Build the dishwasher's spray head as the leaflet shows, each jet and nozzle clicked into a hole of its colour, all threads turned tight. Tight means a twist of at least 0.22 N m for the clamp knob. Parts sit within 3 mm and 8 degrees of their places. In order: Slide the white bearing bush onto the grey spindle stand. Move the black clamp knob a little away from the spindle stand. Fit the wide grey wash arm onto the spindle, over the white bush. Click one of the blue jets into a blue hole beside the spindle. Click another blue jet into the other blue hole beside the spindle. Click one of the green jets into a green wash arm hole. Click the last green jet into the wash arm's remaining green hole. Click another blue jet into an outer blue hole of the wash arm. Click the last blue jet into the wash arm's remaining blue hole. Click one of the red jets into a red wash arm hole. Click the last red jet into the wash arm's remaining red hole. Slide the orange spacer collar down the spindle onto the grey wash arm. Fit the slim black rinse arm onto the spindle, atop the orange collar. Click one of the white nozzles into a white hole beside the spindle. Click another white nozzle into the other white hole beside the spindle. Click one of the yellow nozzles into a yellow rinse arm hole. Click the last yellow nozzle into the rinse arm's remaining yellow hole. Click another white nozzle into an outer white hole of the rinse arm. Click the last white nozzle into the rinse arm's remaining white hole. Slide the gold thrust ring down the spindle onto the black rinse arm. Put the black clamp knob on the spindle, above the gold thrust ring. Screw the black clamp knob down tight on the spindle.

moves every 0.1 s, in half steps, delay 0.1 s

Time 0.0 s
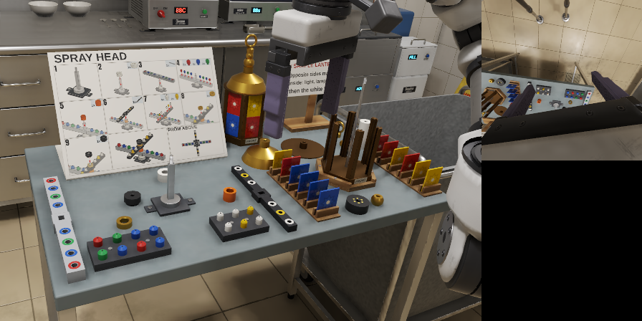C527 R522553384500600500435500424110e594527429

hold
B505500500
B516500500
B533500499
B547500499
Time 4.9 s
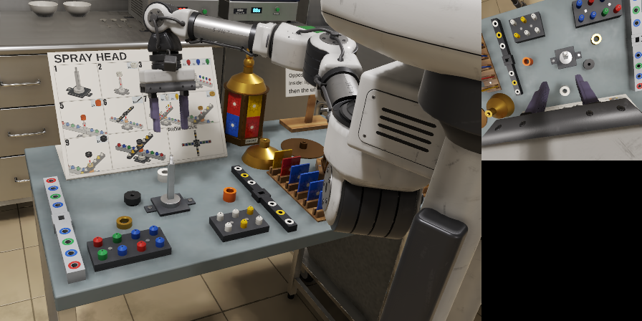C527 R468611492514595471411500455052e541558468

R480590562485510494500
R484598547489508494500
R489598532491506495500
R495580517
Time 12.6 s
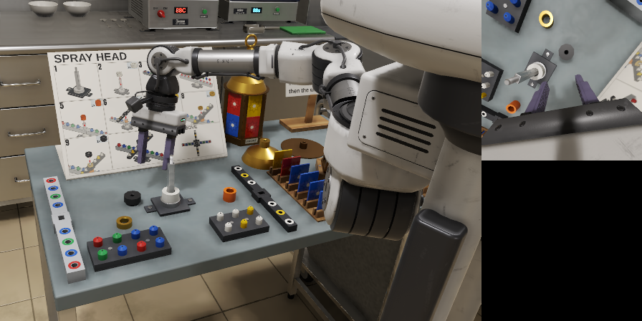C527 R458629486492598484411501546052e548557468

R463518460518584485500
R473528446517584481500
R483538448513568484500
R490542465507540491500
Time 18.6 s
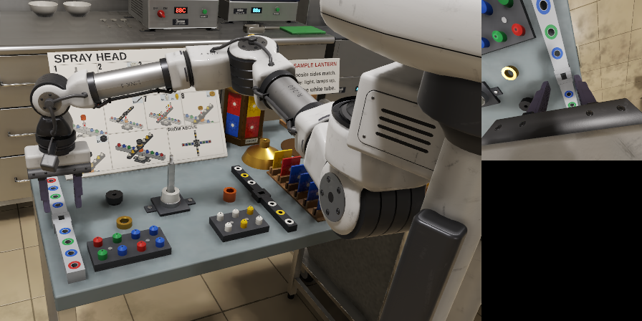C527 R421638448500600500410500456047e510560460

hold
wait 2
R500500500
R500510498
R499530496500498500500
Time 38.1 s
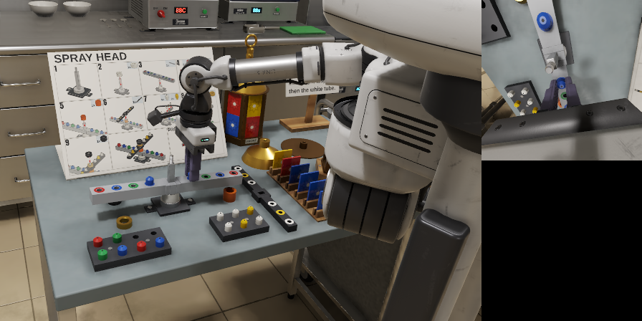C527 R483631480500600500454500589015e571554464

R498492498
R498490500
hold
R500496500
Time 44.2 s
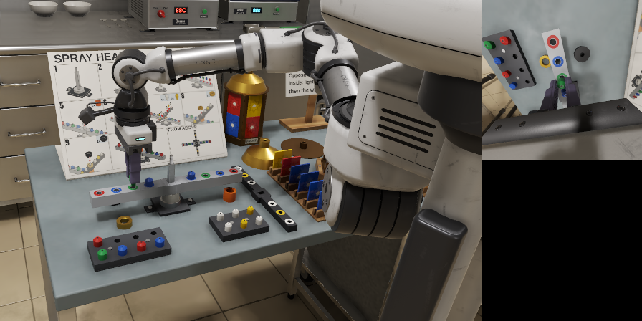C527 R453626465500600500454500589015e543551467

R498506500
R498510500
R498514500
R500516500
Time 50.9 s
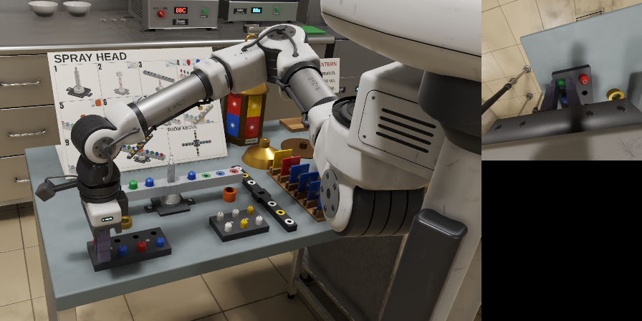C527 R448642421500600500454500589015e523553464

R500472500
R508452513
R524440534
R541442560
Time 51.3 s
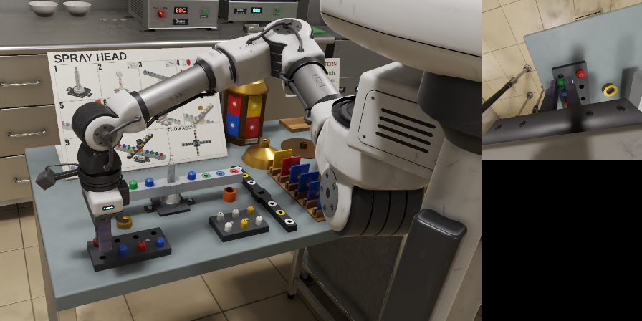C527 R450634424500600500454500589015e528549464

R554456578
R559470587
R562478589
R562480591
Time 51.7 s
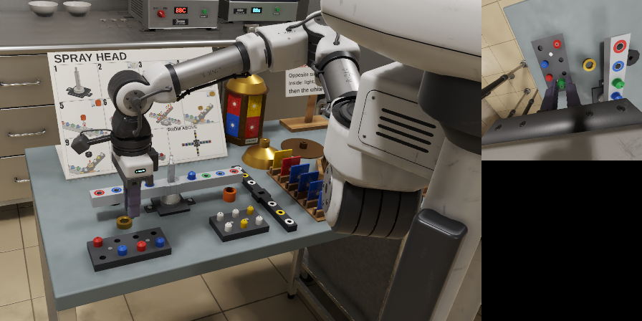C527 R462627441500600500454500589015e547545465

R562484593
R560486593
R562488591
R562490591
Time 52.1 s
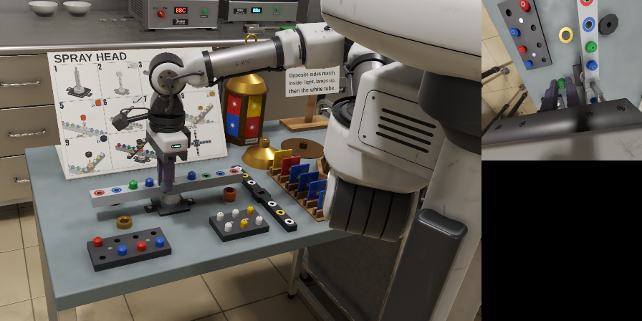C527 R473624458500600500454500589015e560545464

R562492591
R560496591
R557500586
R544510566
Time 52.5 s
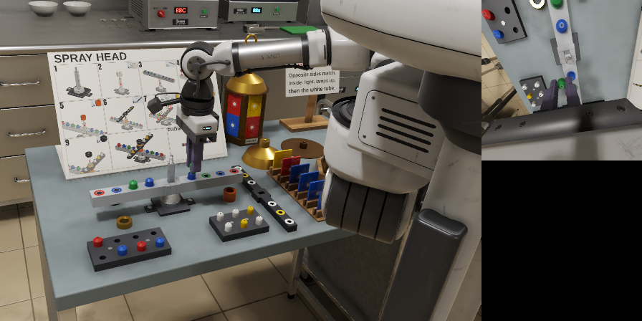C527 R487622479500600499454501589015e574547461

R525522538
R509524515
hold
hold
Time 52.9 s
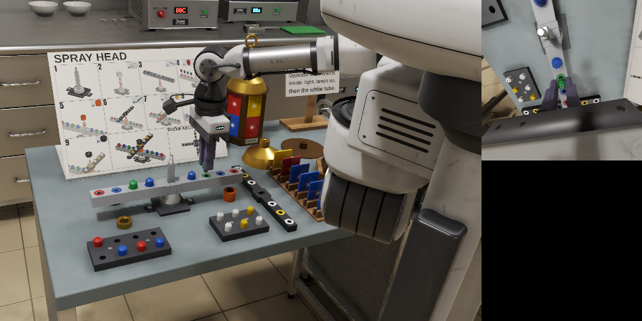C527 R490626484501600500454501589015e576549461

hold
R504506499
R506512497500500502500
R504514497
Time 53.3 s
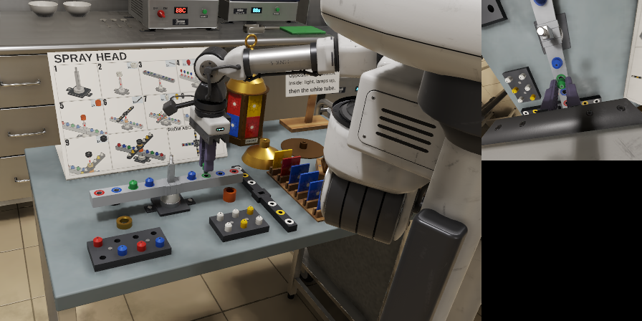C527 R491627484500600500454500589015e577550461

R502514500
R500520500
R500526500
R500526500
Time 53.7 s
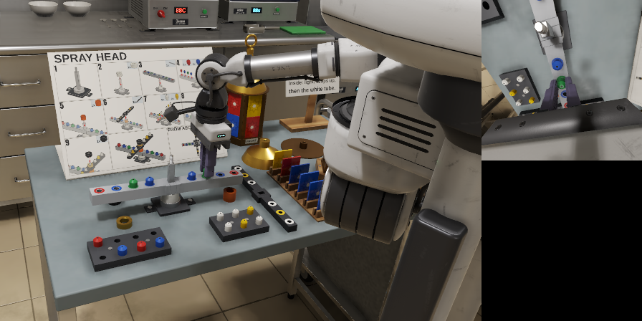C527 R491631483500600500454500589015e577552461

R500522500
R500522500
R502518500
R502508500
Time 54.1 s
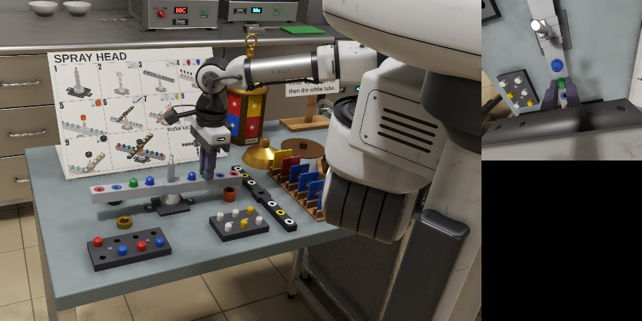C527 R491632484499600500454499589015e577552462

R500496500
R500490500
R500486500
hold
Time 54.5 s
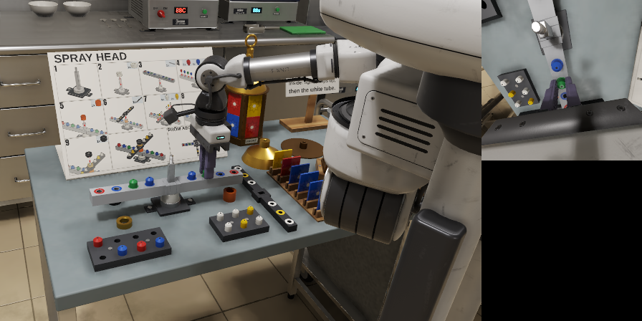C527 R491630484500600500454500589015e577551461

hold
R502498500
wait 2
R502502502
R502506502500500500511
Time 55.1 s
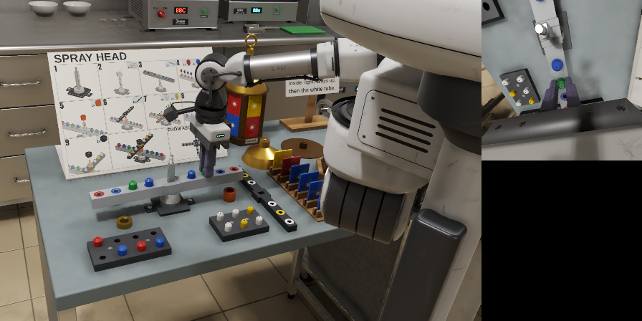C527 R490630483500600500454500589015e577551461

R502506500
hold
hold
hold
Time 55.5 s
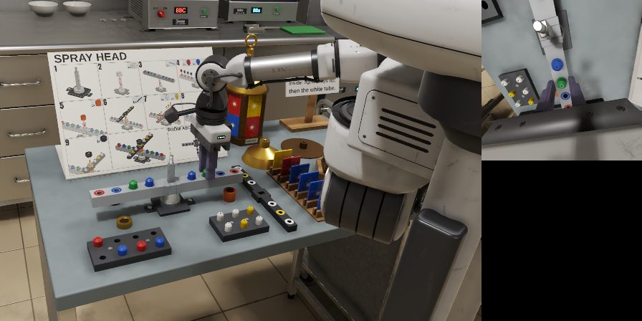C527 R491631483500600500454500589026e577551461

hold
R500496500
R500480500
R497462494
R489454469
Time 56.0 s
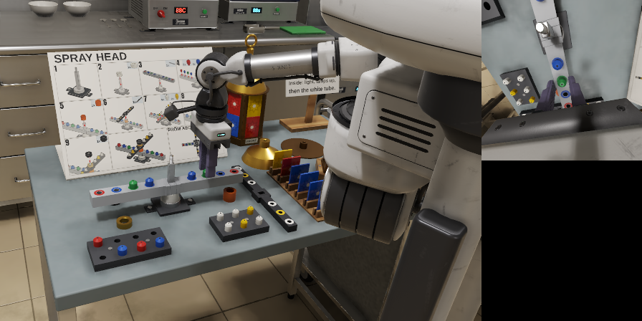C527 R491628483500600500454500589026e577551461

R478456439
R469470412500500498500
R465486398
R462500393e467494510
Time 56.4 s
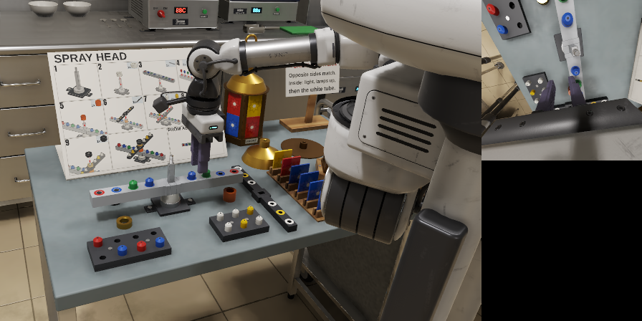C527 R486620470500600500454500589026e576545460

R464510393e465526520
R464520395e457534523
R465530398
R466544406
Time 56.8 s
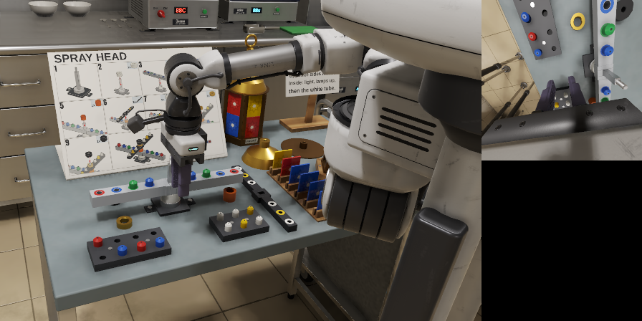C527 R477624446500600500454500589026e565548464

R470554420
R481556448
R492548475
R499528492
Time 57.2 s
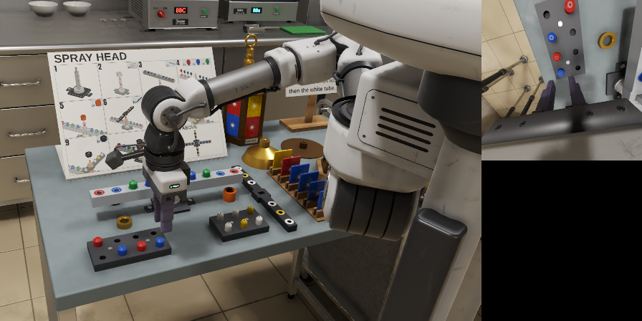C527 R473635434500600500454500589026e555552466

hold
hold
R500500502
hold
hold
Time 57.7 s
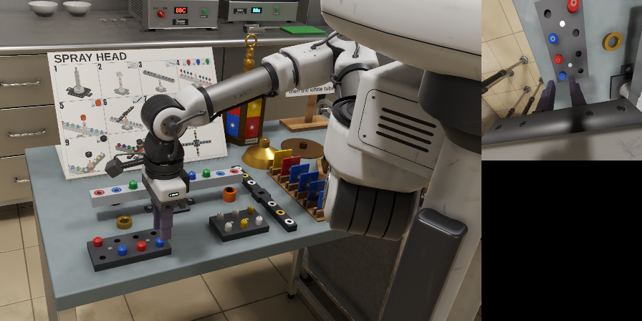C527 R473636434500600500454500589026e555552467

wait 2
R498500502
hold
R500502500
hold
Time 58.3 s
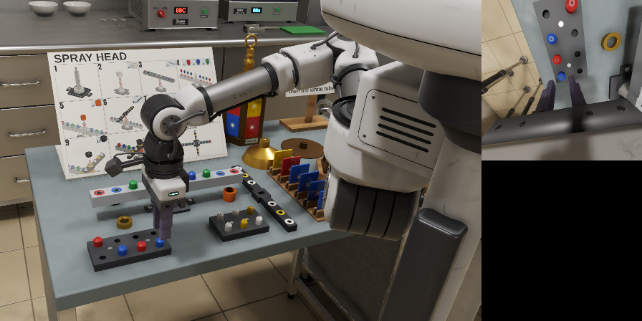C527 R473636434500600500454500589026e555552467

R498504498
R494512499
R494522499
R496528501
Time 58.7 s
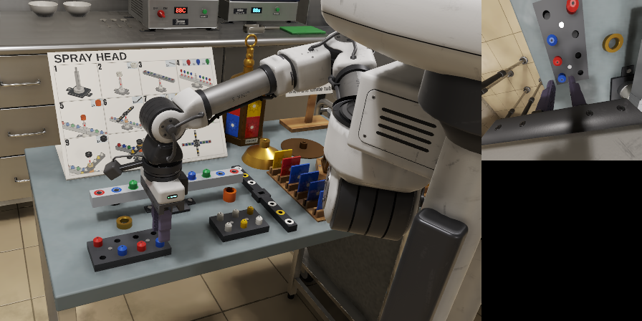C527 R472638434500600500454500589026e553554467

R500526500
R500520500
R500510500
R500504500
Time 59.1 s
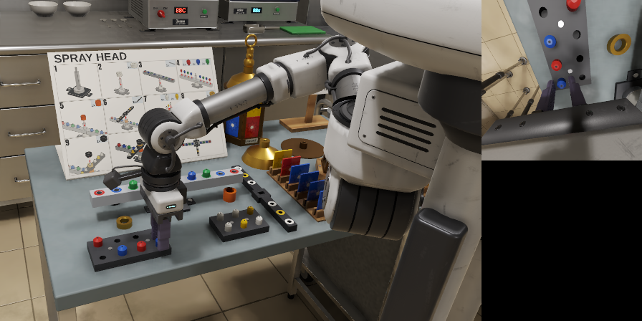C527 R472642434500600500454500589026e552556468

hold
R500500500500500500474
hold
hold
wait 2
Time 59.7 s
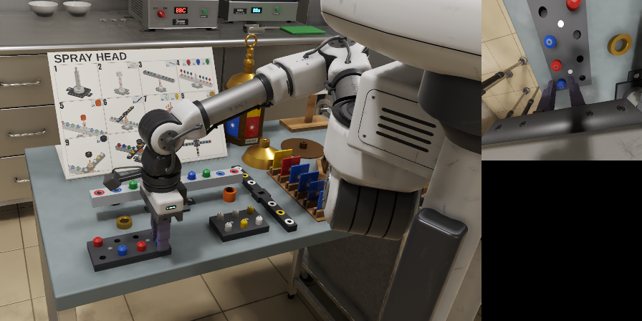C527 R472643434500600500454500589016e552556468

hold
R500490500
R500472500
R493450507
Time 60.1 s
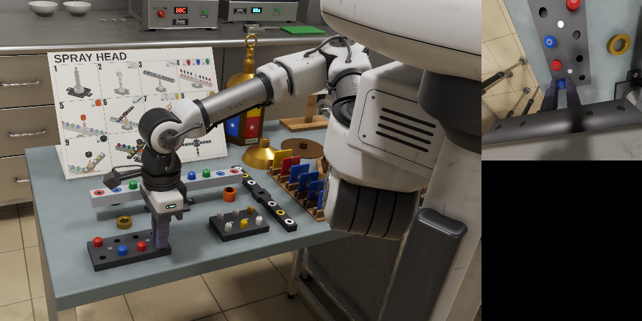C527 R472641434500600500454500589015e552556468

R477432522
R459432543
R441444561
R431460570
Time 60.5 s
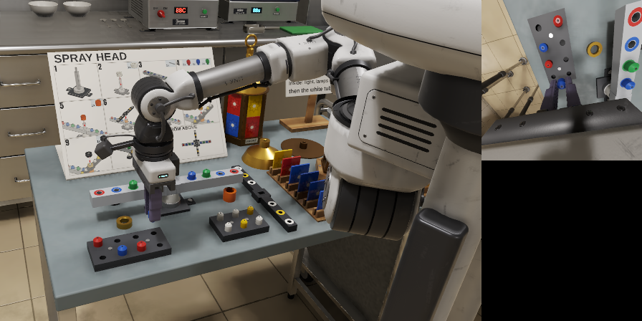C527 R467629440500600500454500589015e552550466

R425472575
R427482573
R431492570
R446504556
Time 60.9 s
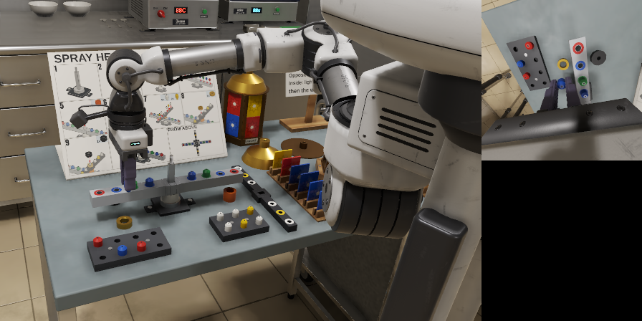C527 R450623456500600499454501589015e539551466

R469520532
R488524512
R498516502
hold
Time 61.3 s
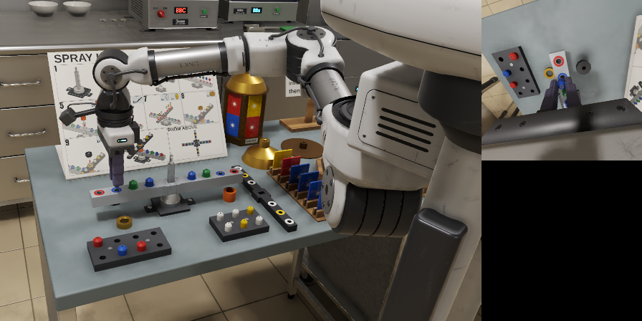C527 R446626461500600500454500589015e536554467

hold
hold
R496504503
R494508503
R496512503
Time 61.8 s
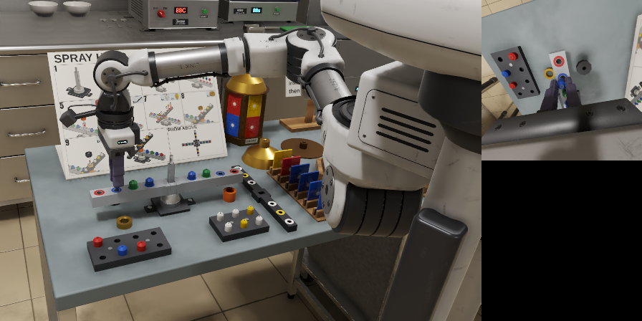C527 R446627461500600500454500589015e535554467

R500516500
R500522500
R500526500
R500526500
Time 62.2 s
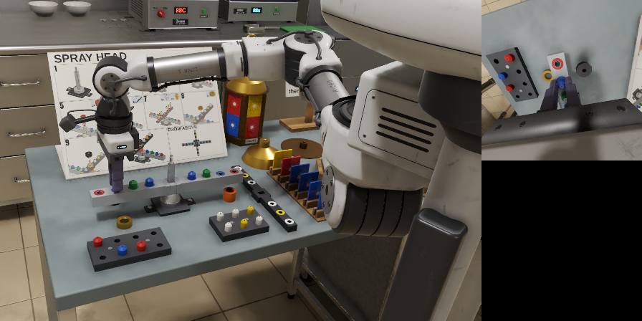C527 R445630461500600500454500589015e535556467

R500522500
R500522500
R500518500
R500504500
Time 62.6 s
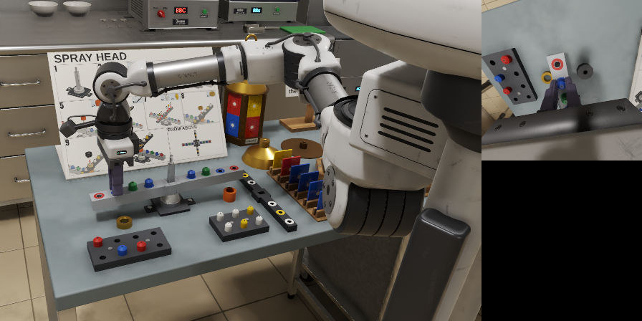C527 R445632461500600501454499589015e534557467

R502490500
R502484502
R500482502
R500488500
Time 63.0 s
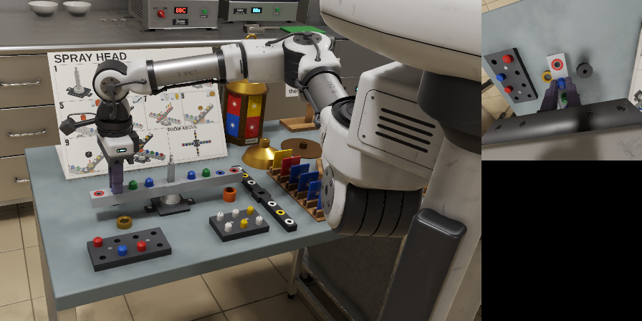C527 R445630461500600500454500589015e535556467

hold
hold
R500502500
R500506500500500500511
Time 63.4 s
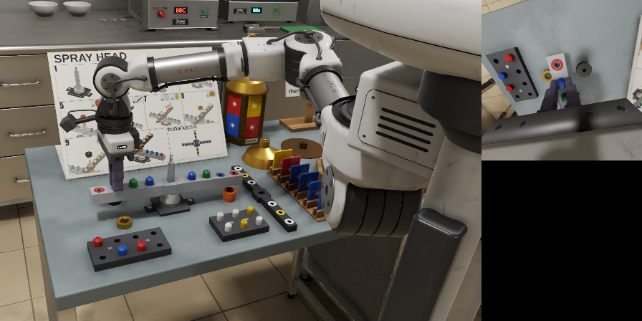C527 R445630461500600500454500589015e535555467

R500508500
hold
hold
R500496500
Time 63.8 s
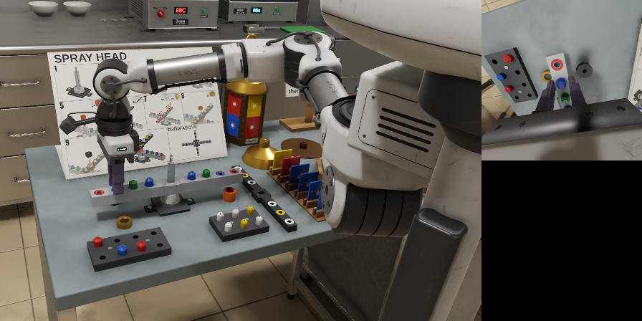C527 R445631461500600500454500589026e535556467

R500482500
R501464496
R509452472
R519452444
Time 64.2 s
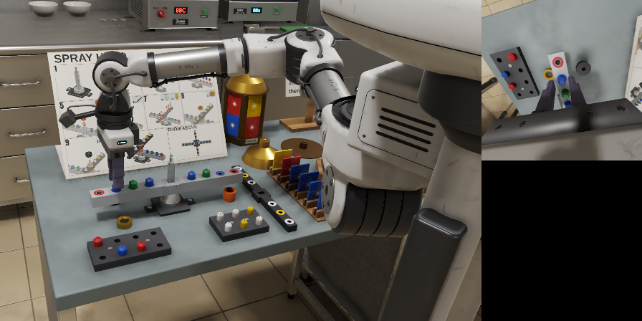C527 R446625459500600500454500589026e536553466

R527470418
R533492405
R534514399
R532530401
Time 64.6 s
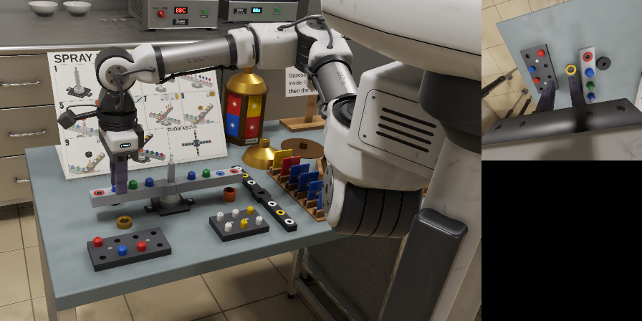C527 R451621443500600500454500589026e539548466

R528550414
R521562430e481528505
R513560457
R505548481500502500500
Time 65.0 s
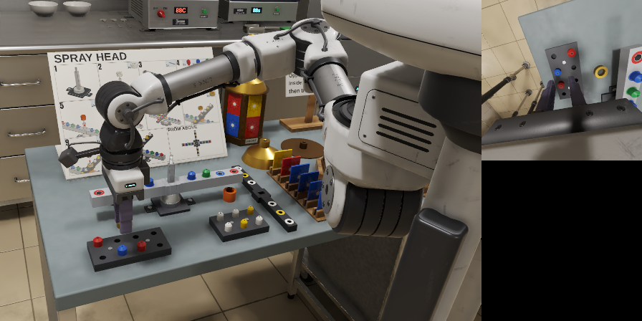C527 R456631427500600500454500589026e537550466

R501528496
hold
hold
R500498502
hold
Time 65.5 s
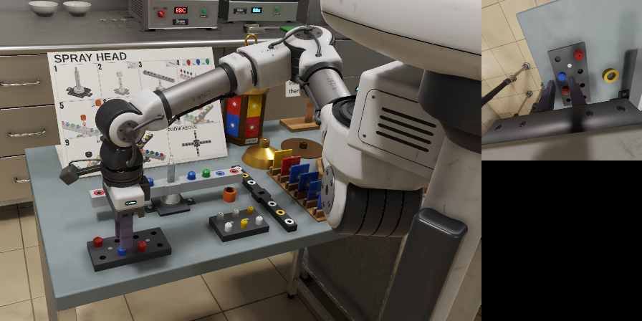C527 R457636426500600500455500589026e535553467

hold
R496520501
R494536499
R496536499
